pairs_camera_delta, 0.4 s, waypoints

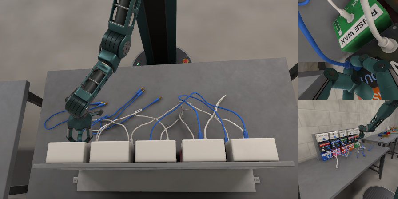R -292 175 904, -16 84 52, 17 54 -82, 21, tips 0 29 106, 12 7 152, -11 7 152. Base. Camera 1799, -11 -32 -94

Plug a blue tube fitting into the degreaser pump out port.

position x=+0 y=+2 z=+0 rotation rx=-0.1 ry=+0.0 rz=-0.1 grip=+21 thumb thumb_x=+0 thumb_y=+0 thumb_z=+1 index index_x=+14 index_y=+8 index_z=-3 middle middle_x=-15 middle_y=+8 middle_z=-3 | base forward=+0 left=+0 turn_left=+0.0
